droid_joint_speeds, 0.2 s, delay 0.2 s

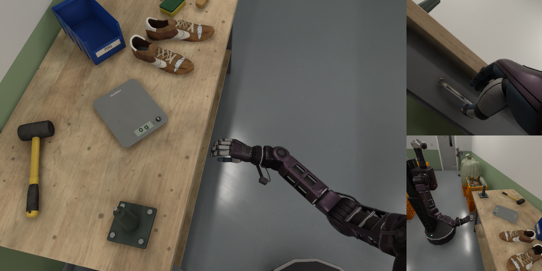R joints 8 18 25 73 116 -43 -101, 553 -338 66, 85 21 -49, 48 10 87, 33, tips 13 16 104, 18 62 105, 3 62 105, -10 62 102, -23 64 92. Torso joints 627. Camera 408 64 1027, 20 -42 -88, -94 -35 -4

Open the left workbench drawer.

[0.36, -0.04, 0.01, -0.46, -0.01, -0.05, -0.27, 0.59, 0.000, 0.000, 0.000, 0.000, 0.000, 0.000, 0.000, 0.000, 0.000, 0.000, 0.000, 0.000, 0.000, 0.000, 0.000, 0.000]
